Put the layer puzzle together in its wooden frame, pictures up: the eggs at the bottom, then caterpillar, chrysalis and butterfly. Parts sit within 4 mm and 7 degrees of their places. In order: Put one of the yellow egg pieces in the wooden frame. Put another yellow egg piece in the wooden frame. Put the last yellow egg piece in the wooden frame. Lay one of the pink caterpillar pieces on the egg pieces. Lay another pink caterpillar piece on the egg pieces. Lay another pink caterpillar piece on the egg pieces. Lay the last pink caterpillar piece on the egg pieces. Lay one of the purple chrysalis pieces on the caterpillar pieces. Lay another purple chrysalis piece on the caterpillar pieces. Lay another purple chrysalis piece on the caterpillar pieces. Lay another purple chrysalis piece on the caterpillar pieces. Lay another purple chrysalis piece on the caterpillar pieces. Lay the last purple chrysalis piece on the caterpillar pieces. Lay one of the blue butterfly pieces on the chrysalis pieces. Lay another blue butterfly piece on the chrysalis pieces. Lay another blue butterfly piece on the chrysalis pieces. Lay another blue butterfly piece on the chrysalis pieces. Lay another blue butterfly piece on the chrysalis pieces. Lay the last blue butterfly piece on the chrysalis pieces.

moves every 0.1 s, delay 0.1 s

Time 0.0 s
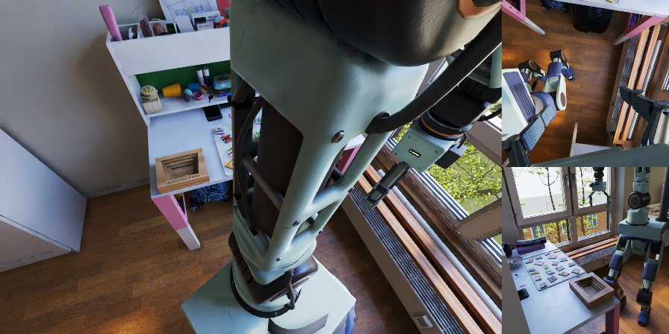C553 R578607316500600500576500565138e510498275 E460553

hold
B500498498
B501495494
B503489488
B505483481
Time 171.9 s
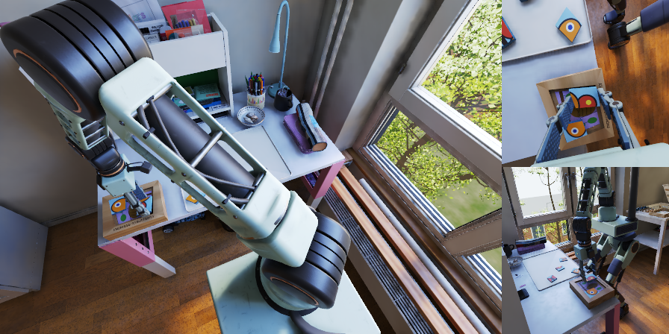C555 R412664328504600493540492409056e461530302 E478555

R500506500
R500506500
R500504500
R501502499
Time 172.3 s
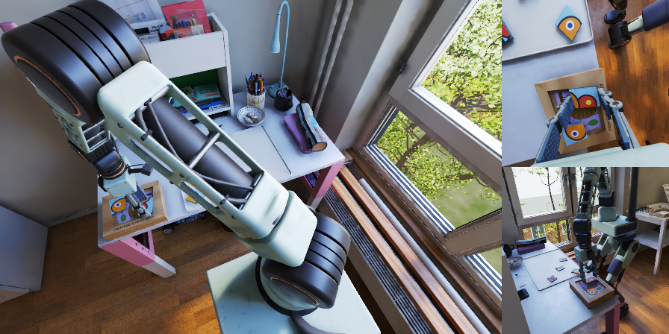C555 R412666328504600493540492409056e460531303 E478555

R502501499
hold
R501500500500500500505
hold
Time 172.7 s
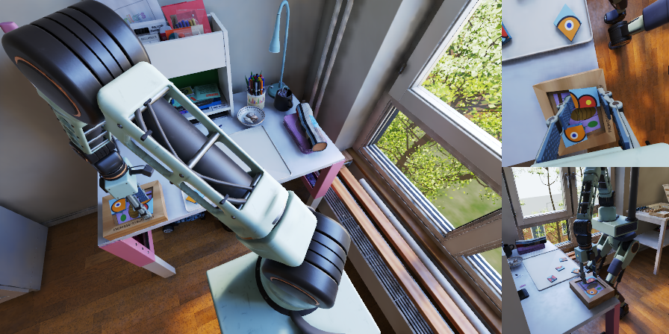C555 R412667327504600493540492409056e460531303 E478555

R500500500
hold
hold
R501500499
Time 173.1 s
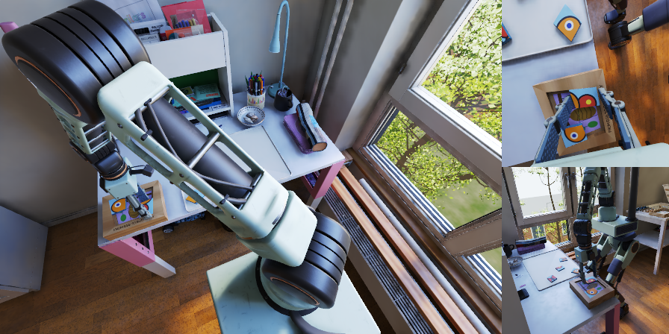C555 R412667327504600493540492409062e460531303 E478555

R501500498
R500500499
hold
R500500501
hold
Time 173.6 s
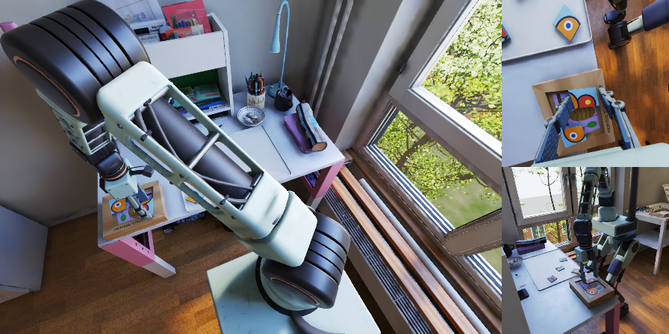C555 R412667327504600493540492409062e460531302 E478555

hold
hold
R500493500500500500487
R501486501500499500500
R505487504500495500500
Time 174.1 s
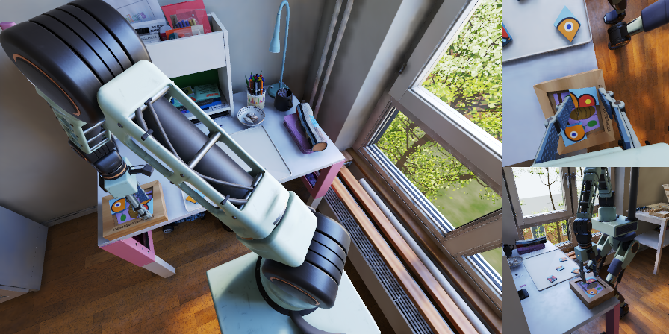C555 R413665327504600493541492409059e461530302 E478555

R511493508500490500500
R521498515501482501500
R531499521501474501500
R538500526501468501500e525491521
